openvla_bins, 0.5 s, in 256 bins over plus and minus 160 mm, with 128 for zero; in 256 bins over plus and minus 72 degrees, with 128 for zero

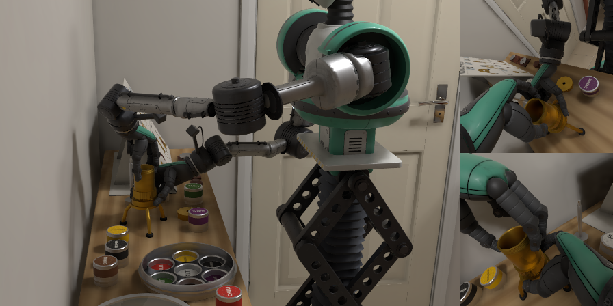R -209 114 1512, -45 74 -50, -83 -14 55, 59, tips 15 10 124, 23 82 125, 6 86 125, -10 43 56, -22 41 51. L -208 46 1483, -2 96 29, -34 27 -90, 48, tips 14 -16 124, 24 -78 125, 6 -79 126, -10 -42 56, -22 -42 51. Base. Camera 633, 2 -96 -30

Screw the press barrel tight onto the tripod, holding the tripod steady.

128 128 128 128 128 128 117 128 128 128 128 128 128 128 128 128 128 128 128 128 128 128 129 129 127 128 46 103 150 129 131 128 128 125 128 128 124 127 128 129 133 128 129 131 128 128 128
